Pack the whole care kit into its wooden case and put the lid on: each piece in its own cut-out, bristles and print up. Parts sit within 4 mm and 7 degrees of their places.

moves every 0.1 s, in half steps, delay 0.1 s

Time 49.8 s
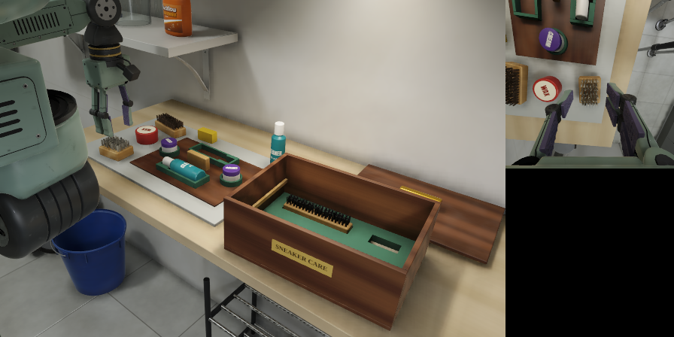C529 R424592462501600499447499415056e364545396

hold
hold
hold
R503522500500500500514
R503542500
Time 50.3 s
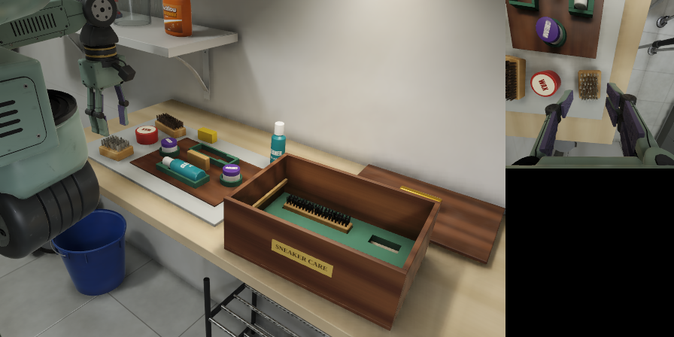C529 R421593464500600500447500415056e364545396

R500548500
R500540500
R501532499
R500524500
R500512500
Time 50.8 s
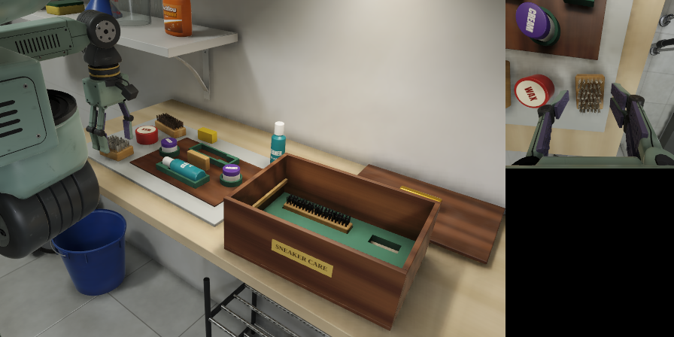C529 R422604463500600500447500415070e362550396

hold
hold
R500500500500500500460
R500500500500500500460
R500500500500500500460
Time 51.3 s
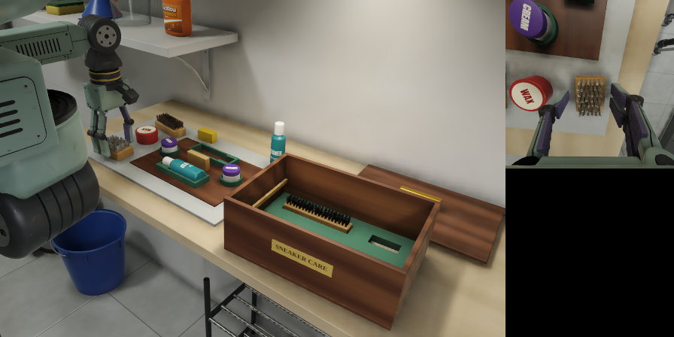C529 R422605463500600500447500415066e362551396

R500500500500500500460
R500500500500500500460
R500500500500500500490
R500500500500500500490
R500500500500500500490
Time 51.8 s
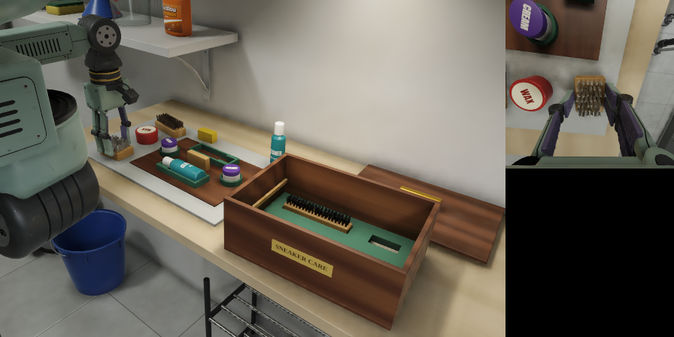C529 R422605463500600500447500415050e362551396

hold
hold
R500488500
R500466500
R500454500
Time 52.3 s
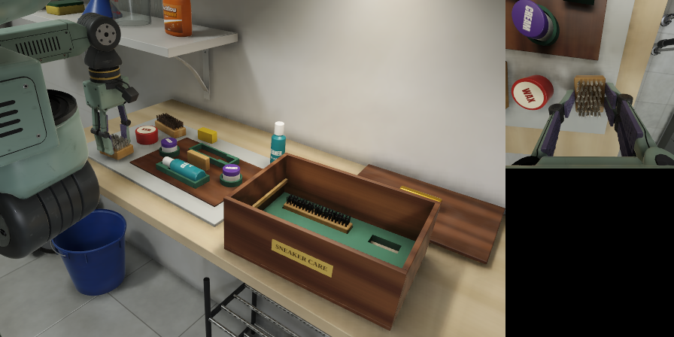C529 R422603463500600500447500415049e362551396

R500454500
R500470500
R500486500
hold
hold
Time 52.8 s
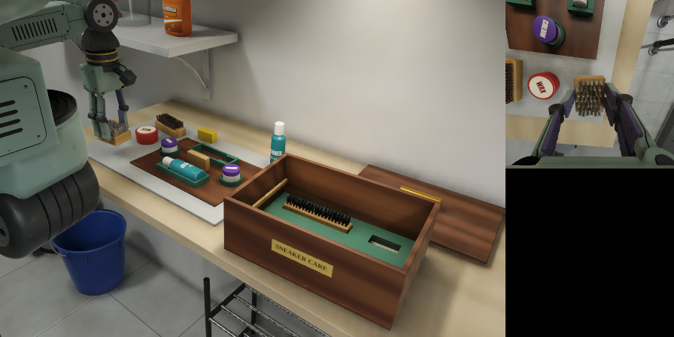C529 R422595463500600500447500415049e363546396

R507472493
R520444484500498500500
R545440463500492500500
R566454447500486500500
R577468439499480499500
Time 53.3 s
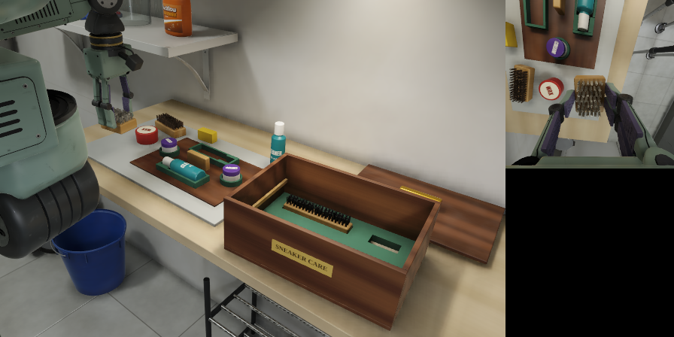C529 R429585458500600500451500413049e365541396

R580480436497474497500
R585486432497470497500
R585492429499468499500
R580494434500466497500e526488525
R580494436499464496500e529496534
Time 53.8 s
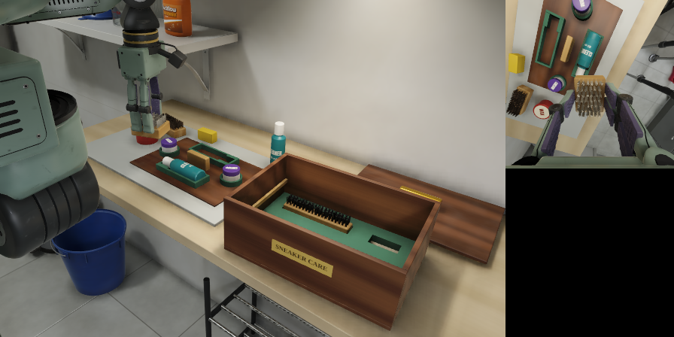C529 R451580440500600500475500403049e371531398

R582494435499462496500e535500541
R576492438497464497500e541506547
R574492439497464497500e546508550
R574494442499464496500e552506550
R574494442500462497500e556492543
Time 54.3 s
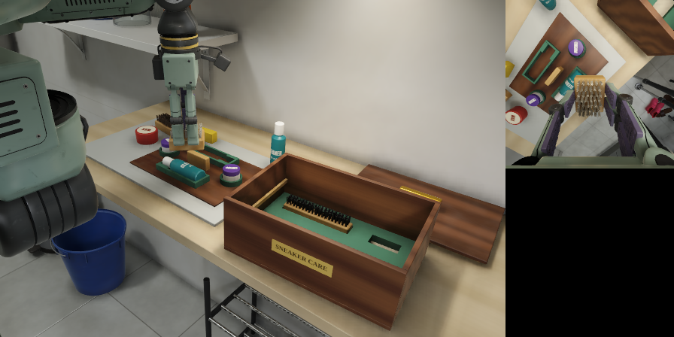C529 R473578422503600500511500401049e381531409

R571494442500464497500e565494543
R573494440500464497500e576506552
R576494440500462497500e586506551
R576494440500462497500e589494540
R577492439500464497500e601496538
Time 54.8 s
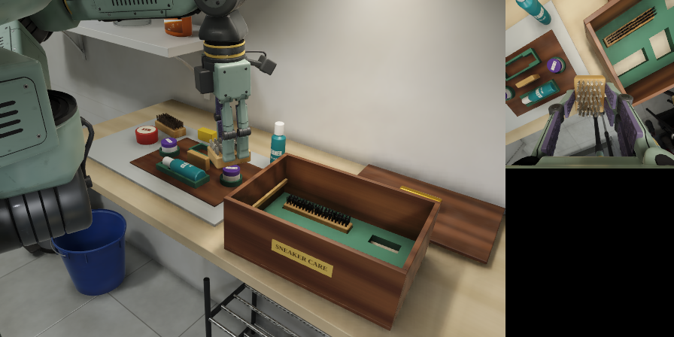C529 R493577406504600502545500410049e401530422

R579492438500464497500e612502535
R579494435500464497500e617502525
R583494431500466497500e623496514
R585496432501468499500e626498506
R583508434501470499500e622498496
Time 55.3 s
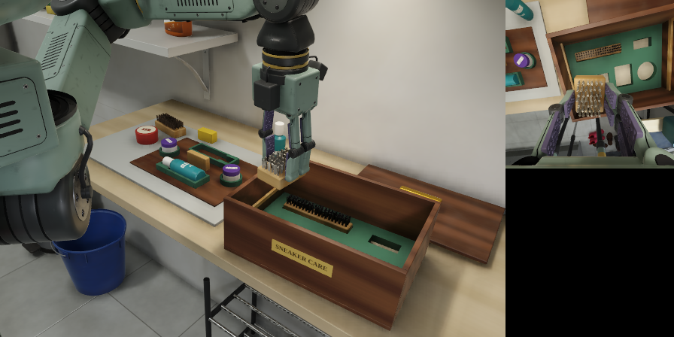C529 R516575388504600505571500430049e432528430

R579524438500474497500e613512493
R566548447500484497500e592524493
R551570458500490497500e571526494
R528578477
R509572492
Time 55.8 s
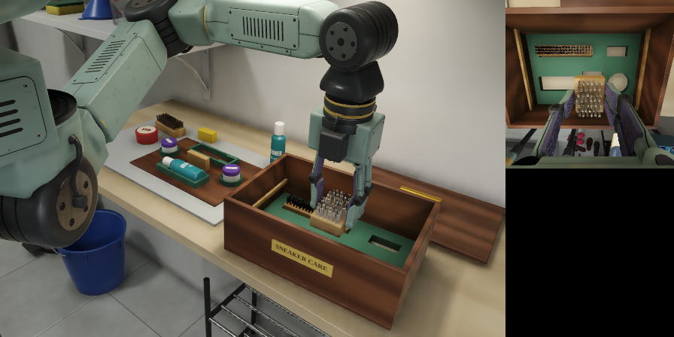C529 R534587374503600506583501444049e461532428

R500556500
R499536501
R499520501
R500508500
R501502501
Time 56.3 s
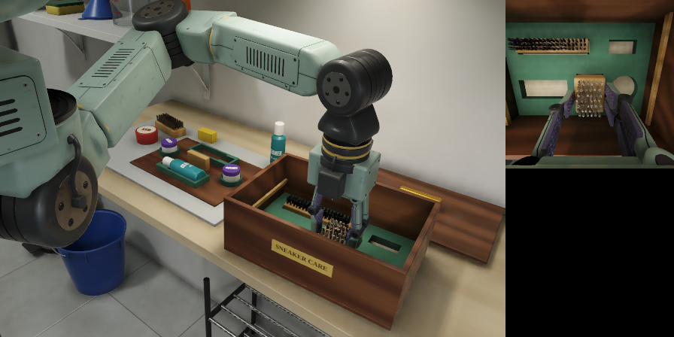C529 R534598374504600506582500443049e464537430

hold
R500500500
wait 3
R500506500
R500512500
R500514500
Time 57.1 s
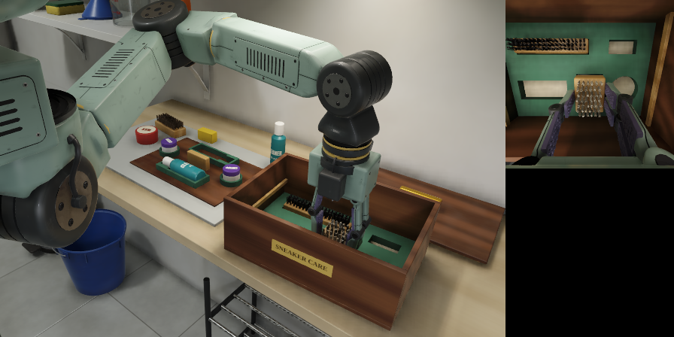C529 R534599374504600506582500443049e464537430

R497512500
R497508497
R497504497499500501500
R500504500494500505500
R503508503488500508500
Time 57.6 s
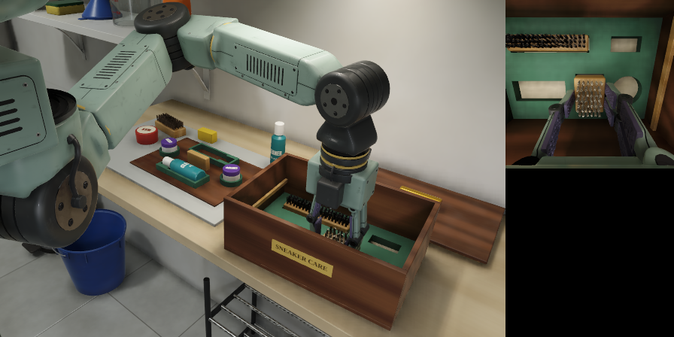C529 R534602373504600506583500444049e464538430

R503514503491500505500
R500518503
hold
R500502500
hold
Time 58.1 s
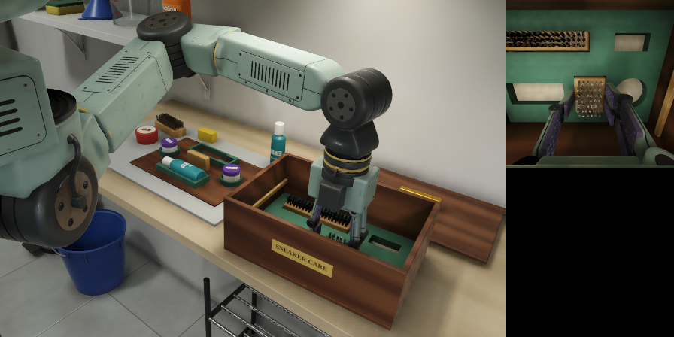C529 R534605374500600500582500443049e464542431

hold
R500500500499500501510
R500500500499500501509
hold
hold
hold
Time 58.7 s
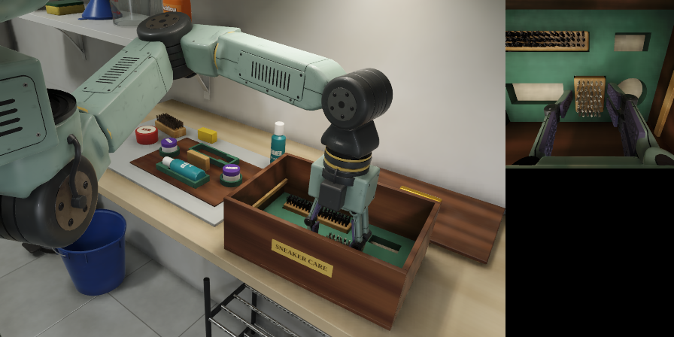C529 R534605374500600500582500443058e464542431

hold
R500468500
R500434503
R492414515501500499500e479468495
R483408532503504497500e463470499
R470422556512512492500e439474505
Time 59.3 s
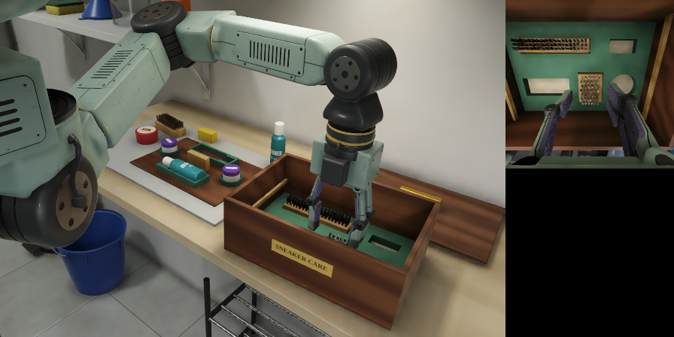C529 R533593375500600500582500443058e462537430

R459444576519522485500e418488511
R453466590525530480500
R450482599528536474500
R451490597528540468500
R450494596528540466500
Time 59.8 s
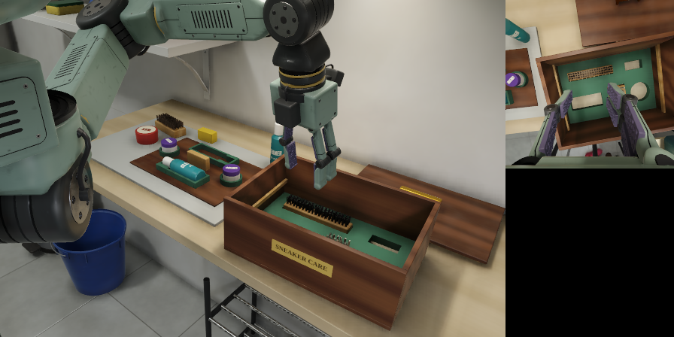C529 R522579396519597516568499426058e436537434

R451496594525542463500
R454496589521542461500
R453496590517542460500
R451496594516542458500
R451498597513538458500e429672421
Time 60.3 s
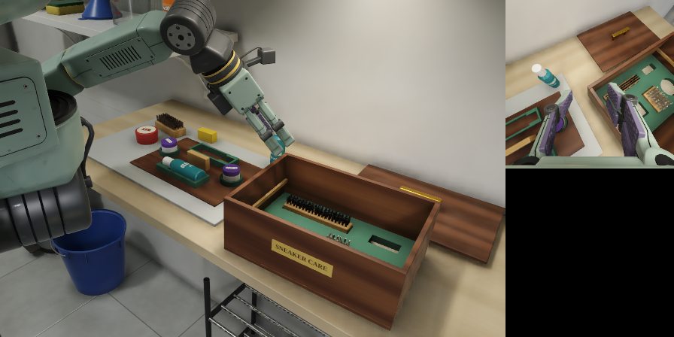C529 R509577422559578519533499406058e394571428

R454504597510536461500e467652427
R464518594505532468500
R480534587502524473500
R502550561502514485500
R518560537
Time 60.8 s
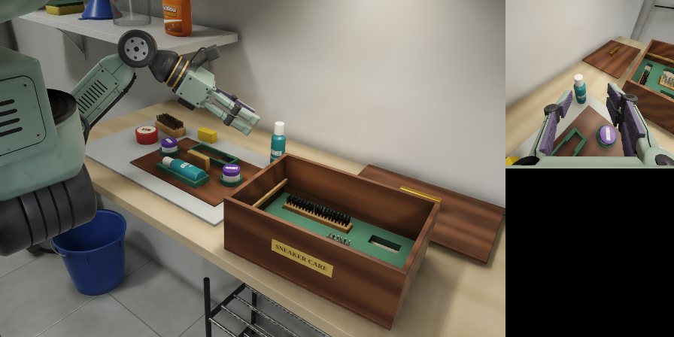C529 R498580447585552501502499400058e387607411

R525550515
R523534504
R513516499
R504506499500500500500
hold
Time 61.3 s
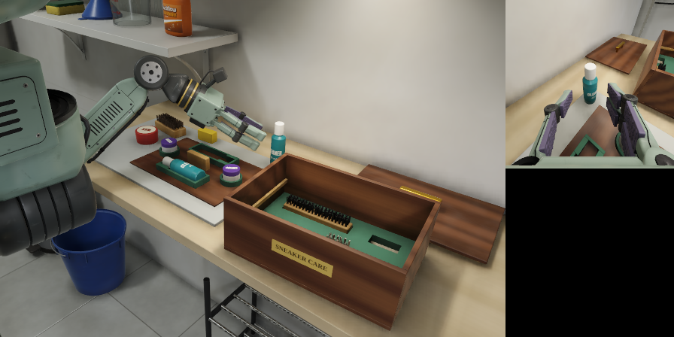C529 R503592452587550499499500400058e391614409

hold
R517510498500500500494
R534520498
R538524500
R534520498
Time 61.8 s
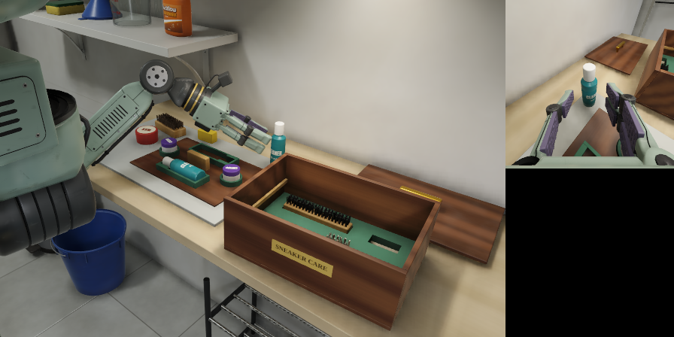C529 R507594452587550499499500400052e393615410

R527516500
R518512499
R510506499
hold
hold
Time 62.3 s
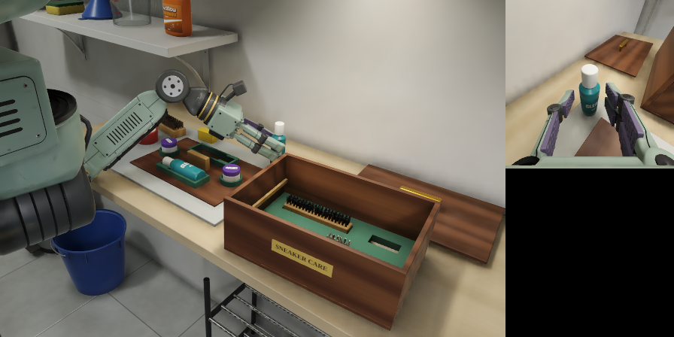C529 R513598452587550499499500400052e396616411

R500500500500500500460
R500500500500500500460
R500500500500500500460
R500500500500500500460
R500500500500500500462
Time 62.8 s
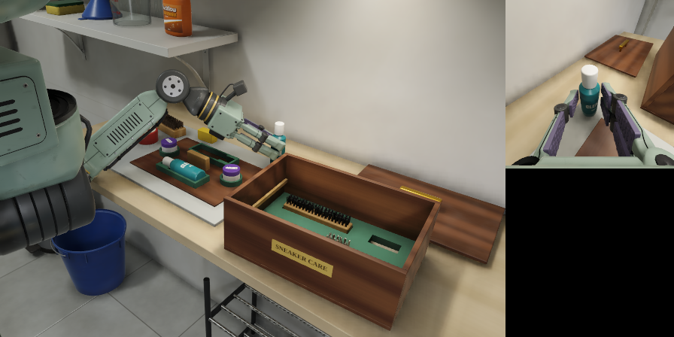C529 R513598452587550499499500400034e396616411

hold
hold
hold
R500496500
R500476500
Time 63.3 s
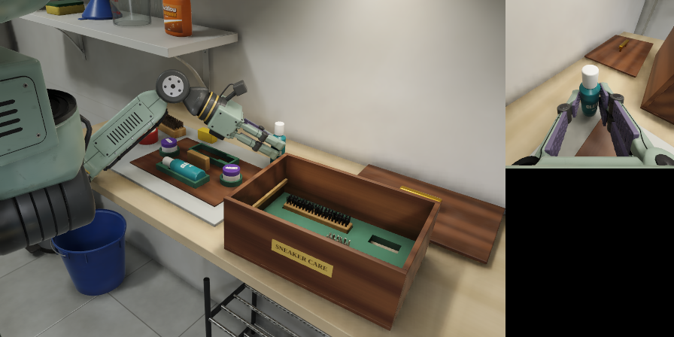C529 R513598452587550499499500400031e396616411

R500456500
R500454500
R500464500
R500478500
hold
